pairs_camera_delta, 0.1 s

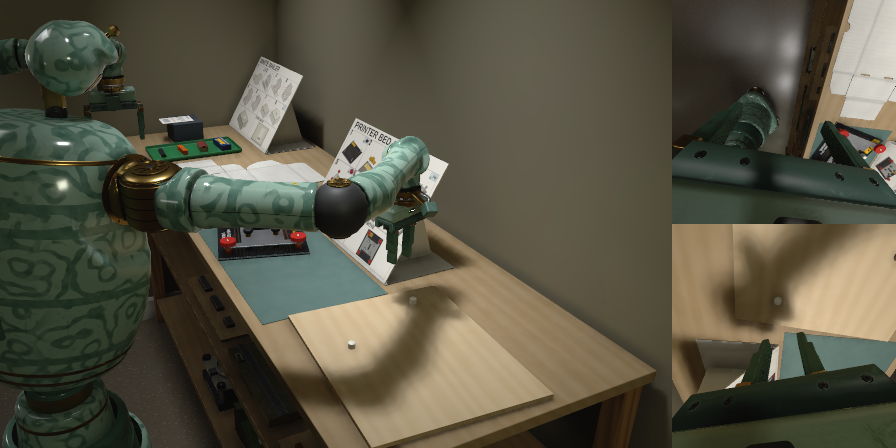R 132 63 1355, -2 91 42, -71 28 -64, 36. L -557 -223 1661, -1 91 41, 94 -13 32, 110. Base. Camera 720, 1 -91 -41

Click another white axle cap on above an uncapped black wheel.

R: position x=+27 y=+31 z=-14 rotation rx=-0.2 ry=+0.2 rz=-0.3 | L: position x=+0 y=+0 z=+0 | base forward=+0 left=+0 turn_left=+0.0
